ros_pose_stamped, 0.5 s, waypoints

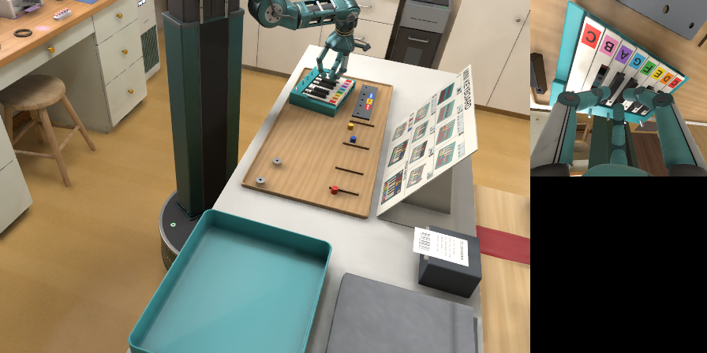R 146 328 861, -2 -22 -97, 37 -91 20, 21, tips 0 -23 153, 14 8 150, -14 8 150. Base. Camera 1024 -762 1575, -55 52 -65, 64 76 7
pose: {position: {x: 0.1458, y: 0.3278, z: 0.8607}, orientation: {x: 0.976, y: 0.187, z: -0.029, w: 0.108}}
gripper: {position: 0.0209}
thumb: {thumb_x: 0.0000, thumb_y: -0.0231, thumb_z: 0.1527}
index: {index_x: 0.0142, index_y: 0.0082, index_z: 0.1505}
middle: {middle_x: -0.0145, middle_y: 0.0083, middle_z: 0.1502}
base: {forward: 0.0000, left: 0.0000, turn_left: 0.000}

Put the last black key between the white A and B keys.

pose: {position: {x: 0.1460, y: 0.3272, z: 0.8778}, orientation: {x: 0.976, y: 0.187, z: -0.029, w: 0.109}}
gripper: {position: 0.0266}
thumb: {thumb_x: 0.0000, thumb_y: -0.0229, thumb_z: 0.1534}
index: {index_x: 0.0187, index_y: 0.0105, index_z: 0.1526}
middle: {middle_x: -0.0181, middle_y: 0.0104, middle_z: 0.1523}
base: {forward: 0.0001, left: 0.0000, turn_left: 0.000}
